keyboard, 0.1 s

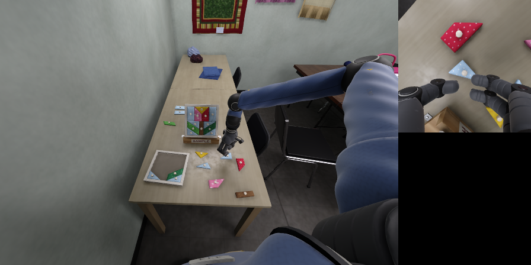R 181 751 614, 0 100 0, -72 0 -69, 20, tips 0 -22 159, 15 21 160, -15 21 160. Base. Head -17 43. Camera 812, 0 69 72, 100 0 0

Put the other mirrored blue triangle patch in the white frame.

> f2
